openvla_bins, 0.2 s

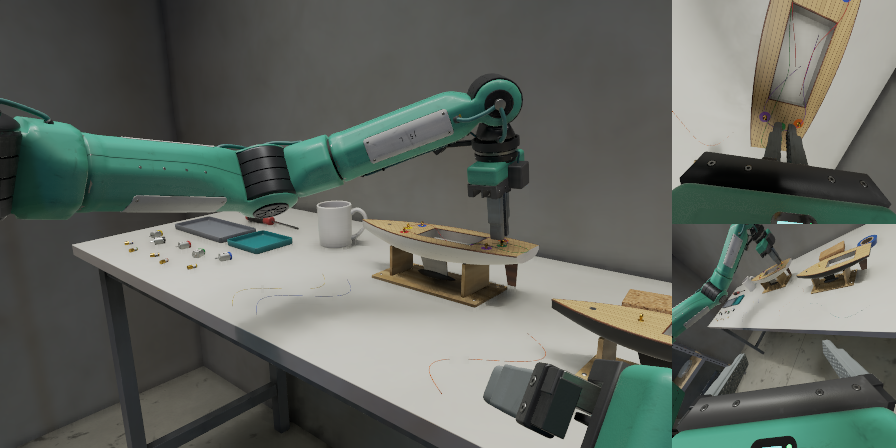R 141 109 268, 1 20 98, 91 41 -9, 110. L 263 10 858, 15 93 35, 62 -36 70, 8. Camera 1153, -4 -97 -25

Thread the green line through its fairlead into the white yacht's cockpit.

128 128 128 128 128 128 255 125 131 132 127 159 135 21
